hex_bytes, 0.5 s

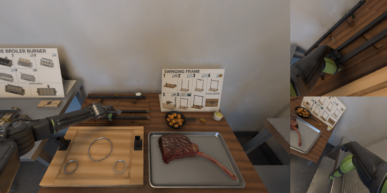R 579 401 76, 0 100 0, 10 0 100, 96, tips 15 -12 123, 21 106 124, 4 106 125, -13 107 122, -28 104 102. L -222 659 496, 0 100 0, -1 0 -100, 11, tips 16 -35 124, 24 -60 125, 6 -60 125, -10 -40 60, -21 -40 55. Base. Head 0 43. Camera 1431, 0 68 73, 100 0 0

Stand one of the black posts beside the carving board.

8028057FE80080080000080080080080080080080080080080080080080080080082D81E63D7F9843800FFF8008008008008008008008008008027F17E27FE7F87F0800800800800800
